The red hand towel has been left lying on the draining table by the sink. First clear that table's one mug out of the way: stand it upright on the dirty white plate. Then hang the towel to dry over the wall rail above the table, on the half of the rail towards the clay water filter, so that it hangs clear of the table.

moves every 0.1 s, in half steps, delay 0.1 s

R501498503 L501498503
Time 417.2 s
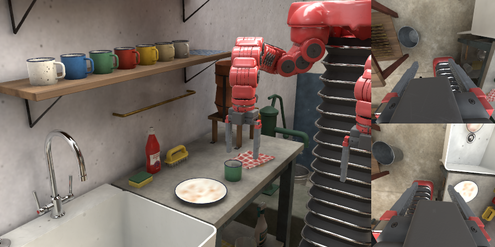C518 R539602495500600500420500561080e555529542 L606602444500600500420500561080e647534472

R501492503 L501492503
R501478503e498480493 L501478503e495480496
R503460503e499462496 L501460503e497462497
R503444503e499446496 L503444503e497446497
R503438503e499440496 L503438503e497440497
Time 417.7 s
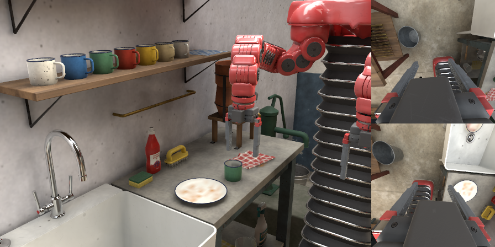C518 R539599495500600500420500561080e555527542 L606599444500600500420500561080e647532472

R501440503e500440494 L503440503e495440496
R501452503e500452494 L501452503e495450496
hold
R501488503
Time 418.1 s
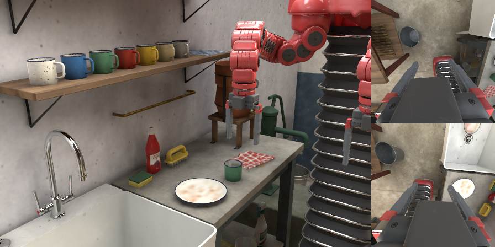C518 R539590495500600500420500561080e555517542 L606590444500600500420500561080e647522472

hold
hold
hold
R492508500494510494500e481522509
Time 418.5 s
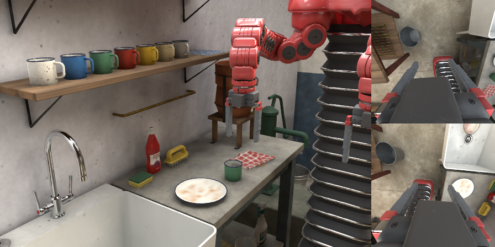C518 R539589495500600500420500561080e555516542 L606589444500600500420500561080e647521472

R480524498485522487500e462540520
R458546493472538475500
R441562488464550468496
R429574486457560463500
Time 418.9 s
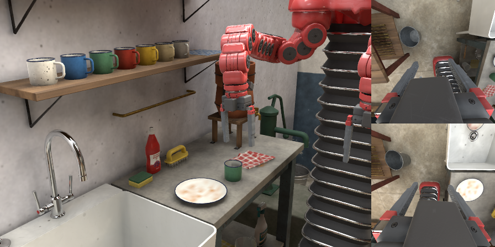C518 R535594494509599490430513570080e550521545 L606589444500600500420500561080e647521472

R423578484454566460496
R421578486451570462500
R417578484451572462500
R416578486451572464500e453594576
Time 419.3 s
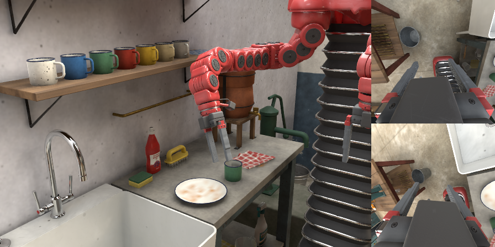C518 R522607491521589460466545583074e538538557 L606589444500600500420500561080e647521472

R418578489451574464496
R414574494452576466500
R417572497454578467500
R420572502456578467500
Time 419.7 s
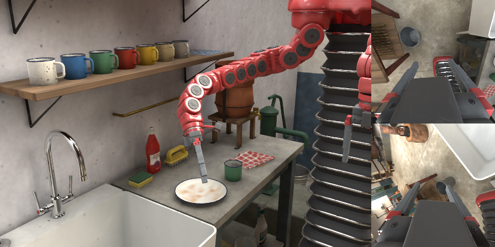C518 R508621489516570430512569572070e532555570 L606589444500600500420500561080e647521472

R423570505455578469497
R427568513457578470500
R433568519457578470500
R437562526459580470500
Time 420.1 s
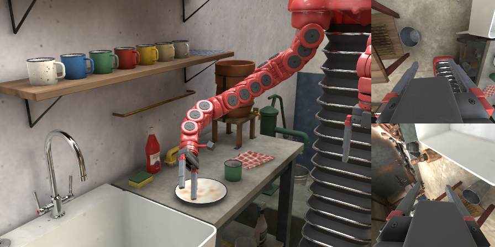C518 R495632489492549413551577539067e538580577 L606589444500600500420500561080e647521472

R444560533459582470496
R447554542461582471500
R458552548461582469500
R465548558464584468500
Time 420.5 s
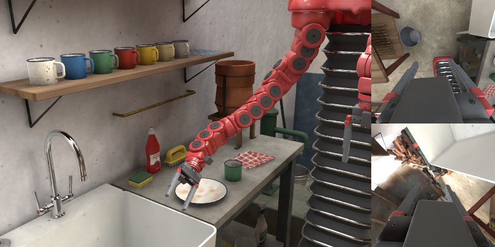C518 R485643495460533415572569493063e551599577 L606589444500600500420500561080e647521472

R473540565464584468496
R485536575466582466500
R497534585468582463500
R504526594468582461500
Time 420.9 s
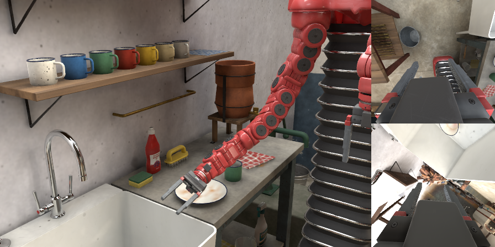C518 R480651505430529434570549447059e566610574 L606589444500600500420500561080e647521472

R517522600469580459496
R523512608468580461500
R534510613469580459500
R542504620469582459500
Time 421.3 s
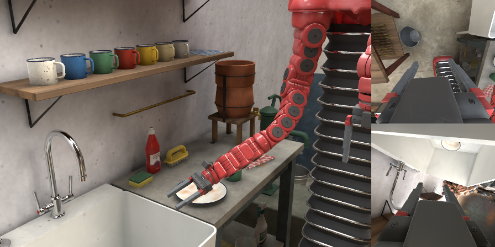C518 R482656521415538464546522414055e581613567 L606589444500600500420500561080e647521472

R549502624469582459496
R558502629469582457500
R564500629469580457500
R573500628469580457500 L501496503
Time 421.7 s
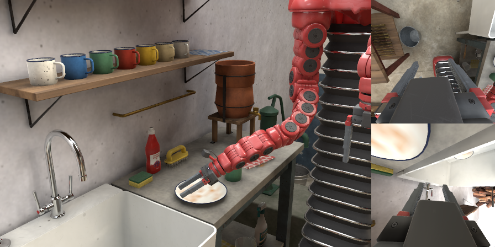C518 R490657541417555494506499400051e593607560 L606589444500600500420500561080e647521471

R577496629469580457497
R581494628469578457500e499456489
R586494626468576456500e487462500
R588492620468574456500e479474512
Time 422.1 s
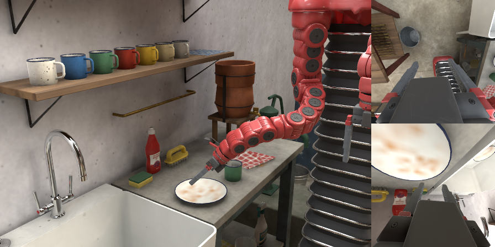C518 R503657562435575516460485409048e597599556 L606589444500600500420500561080e647520471

R589488616467572458496e468480521
R591486612466570460500e463476526
R592484608466570460500e453472529
R595486605466570462500e445470535
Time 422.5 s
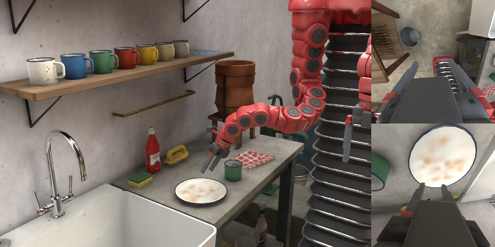C518 R518656582462590520425483436044e594595559 L606589444500600500420500561080e647521471

R594484601466568462497e440474544
R591482598466566466500e440478552
R587482590466562468500e438478558
R573484575472552475500e443480554
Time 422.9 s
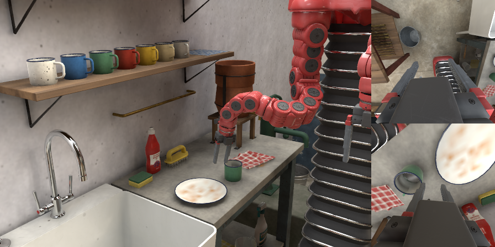C518 R534654599488599511404491473041e586590566 L606589444500600500420500561080e647521471

R554488555479540481500e454478540
R532492533487524488500e469484526
R516494516
hold
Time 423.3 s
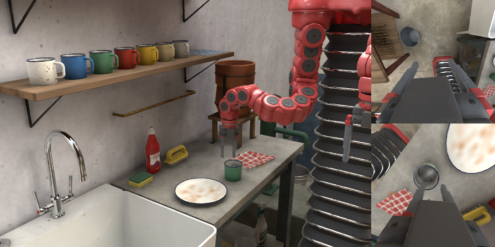C518 R543653608499600501400499495041e579587573 L606588444500600500420500561080e647521471

hold
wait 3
R501498503
R501496504
hold
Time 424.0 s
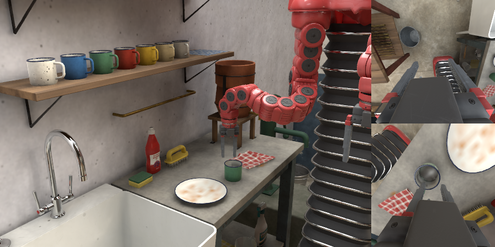C518 R543653608500600500400500495041e578587574 L606589444500600500420500561080e647520471

hold
hold
R493506496
R483516488
R474530483
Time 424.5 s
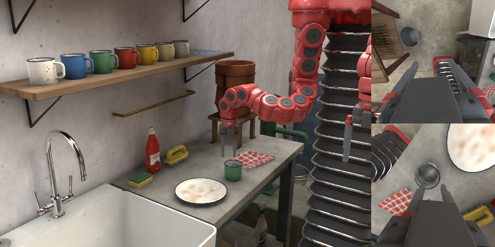C518 R543653608500600500400500495041e578587574 L606589444500600500420500561080e647520471

R474540483
R481548486e501532509
R491550495e507536511
R499548497
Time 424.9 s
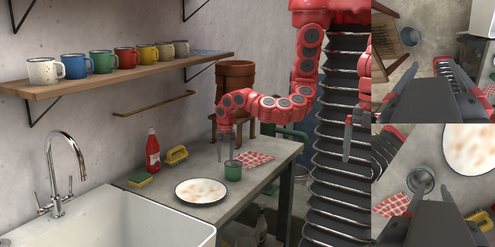C518 R539659605501600500400501495041e576589575 L606589444500600500420500561080e647520471

R500540500
R499524502
hold
hold
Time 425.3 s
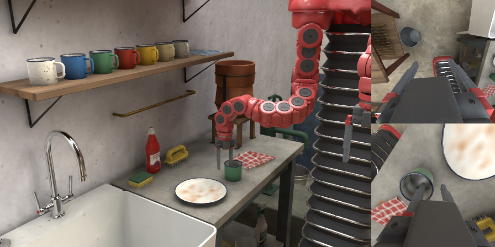C518 R538666605500600500400500495041e578594576 L606588444500600500420500561080e647521471

R502500501500500500460
hold
hold
hold
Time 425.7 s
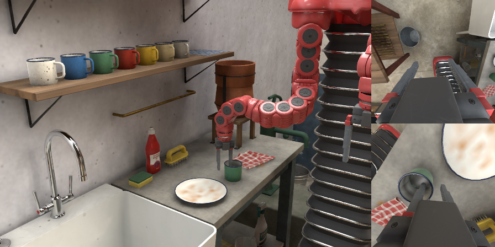C518 R538667605500600500400500495033e578594576 L606589444500600500420500561080e647521471

hold
hold
hold
R502498501499500502500
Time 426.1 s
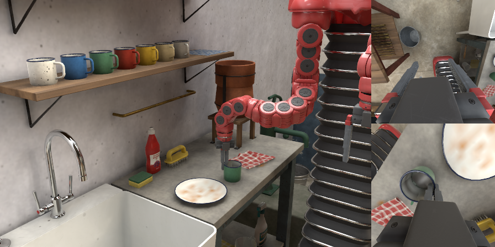C518 R538667605501600500400501495004e578594576 L606588444500600500420500561080e647521471

hold
hold
hold
R500480500
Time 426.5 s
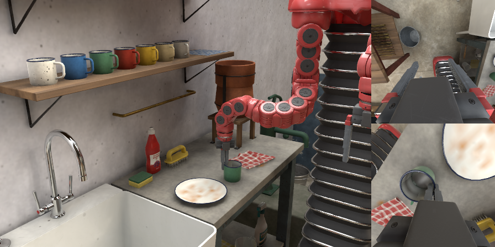C518 R538667605500600500400500495003e578594576 L606589444500600500420500561080e647521471

R497460497
R481436486
R463426470
R440440445e457460478
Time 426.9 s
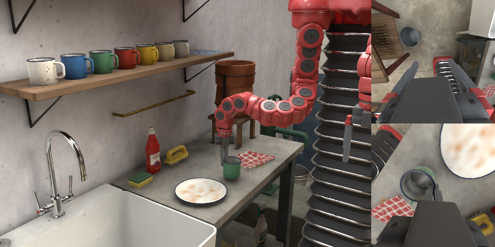C518 R537660604499600500400499495003e577592575 L606589444500600500420500561080e647521471

R422466427e450466480
R409484417e445472487
R405492414
R404494413
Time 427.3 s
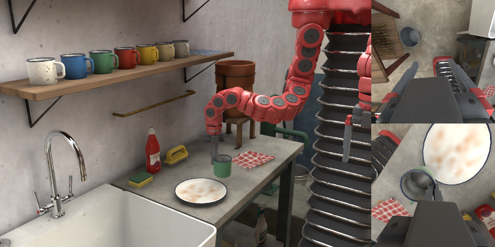C518 R524655592501600501400501495003e569586572 L606589444500600500420500561080e647521471

R404496413497500503500
R409502415
R418508422
R441520442
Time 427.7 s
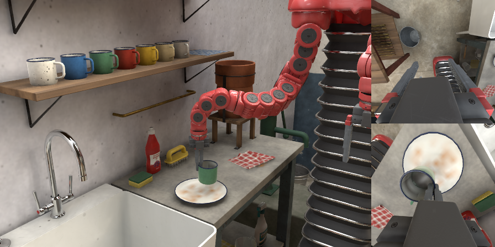C518 R507655577500600501400500495003e558584574 L606589444500600500420500561080e647521472

R465530464
R486524485
hold
hold
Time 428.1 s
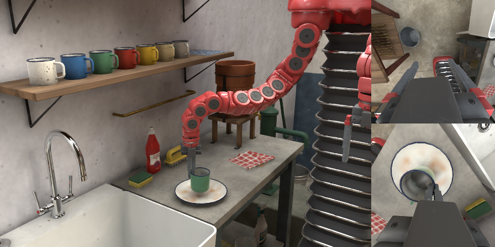C518 R500659571500600500400500495003e549583580 L606589444500600500420500561080e647521472

R504498501
hold
hold
hold
hold
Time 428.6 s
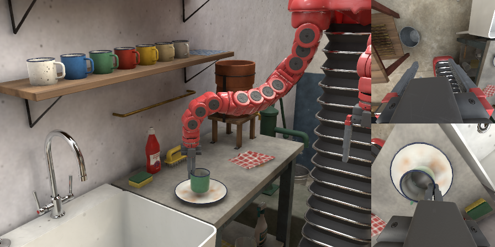C518 R500659571499600500400499495003e549583580 L606589444500600500420500561080e647521472

R504496499
hold
hold
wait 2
R502508501
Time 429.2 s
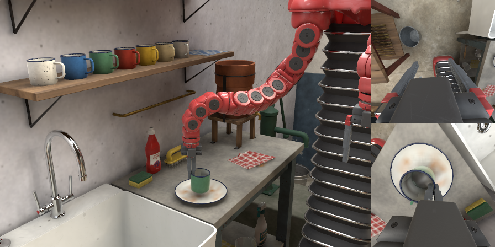C518 R500659570499600500400499495003e549583580 L606589444500600500420500561080e647521472

R504522501501500498500
R503532503
R503532503
R504522501
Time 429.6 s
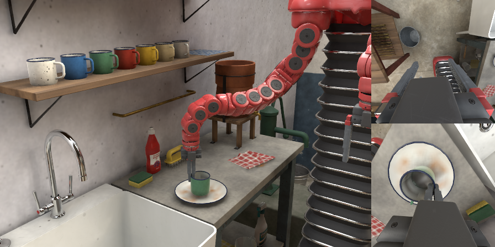C518 R500663571500600500400500495003e548584581 L606589444500600500420500561080e647521472

R504510499500500500529
hold
hold
hold
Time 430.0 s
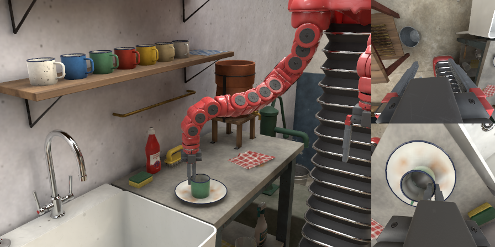C518 R501666570500600500400500495014e547585582 L606588444500600500420500561080e647521472

hold
R501498503
hold
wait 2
R502478501
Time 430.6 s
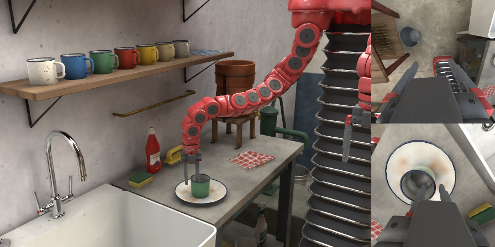C518 R501666571500600500400500495032e547585582 L606589444500600500420500561080e647521472

R502454501499500502500
R505422504
R513404511501504503497
R534408538510514503500
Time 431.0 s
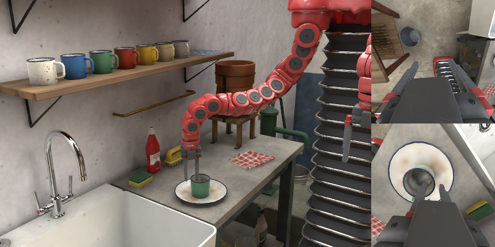C518 R500660571500600500400500495032e549583580 L606589444500600500420500561080e647521472

R559428565516524503500
R586466588521532498500
R597492599522536496500
R602514601523536495500
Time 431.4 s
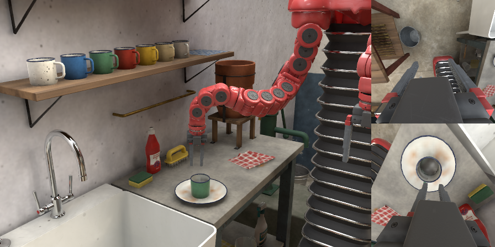C518 R508648579498600506400497506029e559580571 L606589444500600500420500561080e647521471

R600520603521536494497
R603524599521534492500e548526494
R601524599520534490500e542516499
R604524595518534489500e536518505
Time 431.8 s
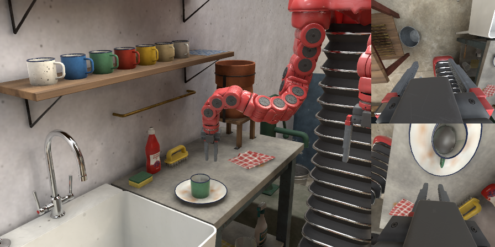C518 R524651596502599517404498526026e569586568 L606589444500600500420500561080e647521472

R602524597518536489500e533530515
R602524595518534489500e529534520
R604526595518534489497e525524520
R604524595517534486500e522522524
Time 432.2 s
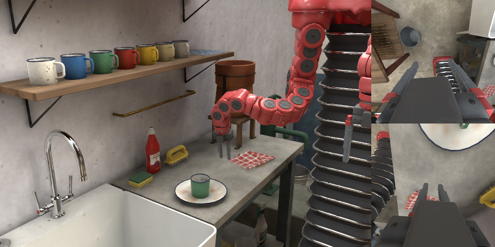C518 R542655611513596524411500545026e575590570 L606589444500600500420500561080e647521471

R605522594517534486496e518526529
R605522592517534486500e519534533
R604520591516534488500e513524533
R603520587514534488500e508522536
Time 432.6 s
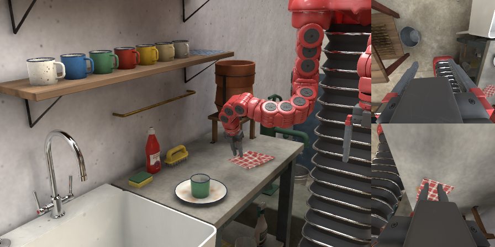C518 R559660627525592529421501562022e579594575 L606588444500600500420500561080e647521471

R598518581514532490500e507524538
R580512567511526491500
R560508550508520494500
R537504530
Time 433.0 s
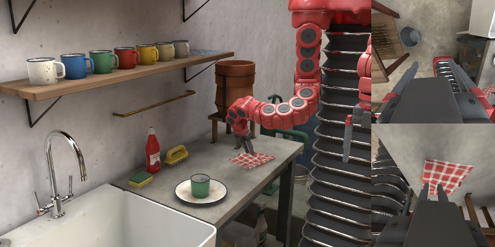C518 R575663640536588531434501575022e581598581 L606588444500600500420500561080e647521471

hold
hold
hold
hold
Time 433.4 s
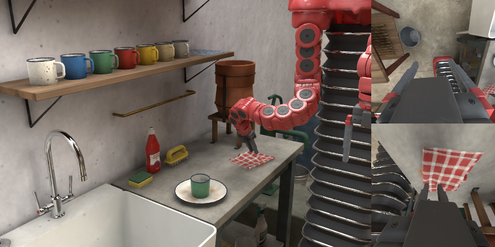C518 R580664644539587530438500578022e581600583 L606589444500600500420500561080e647521471

hold
hold
R500500500
hold
hold
R501500503
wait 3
R511508504
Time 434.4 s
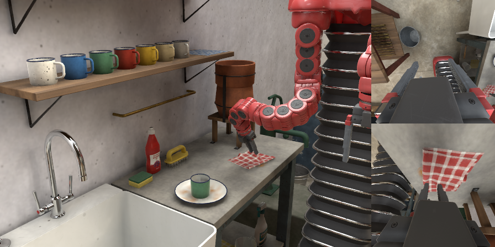C518 R579664644539587530438500578022e581600583 L606589444500600500420500561080e647521471

R523520507501500498500
R534536511
R538546512
R530548511502500501500
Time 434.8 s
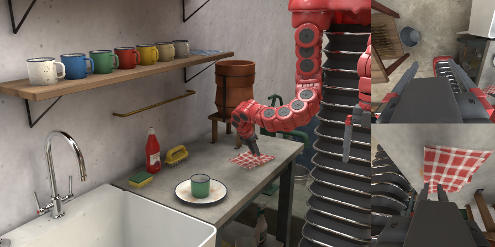C518 R583668645540587530438501579022e583602584 L606589444500600500420500561080e647521471

R517542507
R508528502
hold
hold
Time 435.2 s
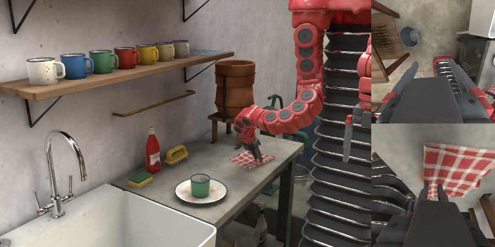C518 R586675646540586531438500579022e586606585 L606589444500600500420500561080e647521471

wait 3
R502500501
R502502501
R502506501500498500500
R501510503
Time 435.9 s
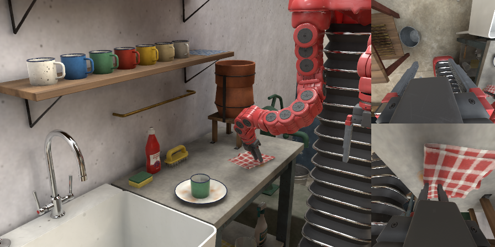C518 R586675646539586531438500579022e587606585 L606589444500600500420500561080e647521471

R501512503e496502499
R501512503
R499510502
R500510500500500500497
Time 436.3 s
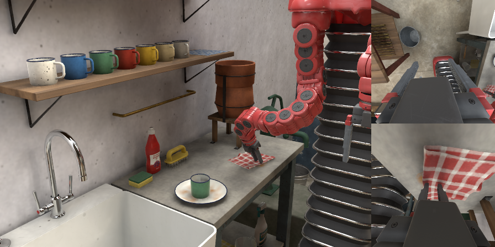C518 R586677646539586532437500578022e587607585 L606589444500600500420500561080e647521471

R502498501500500500508
hold
hold
hold
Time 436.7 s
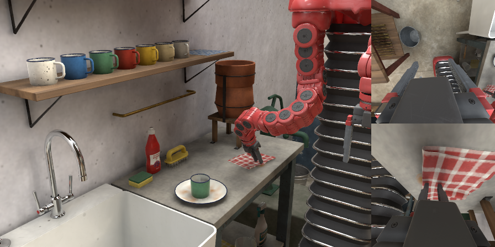C518 R586677646539586532437500578022e587607585 L606589444500600500420500561080e647521471

hold
hold
R499500502
hold
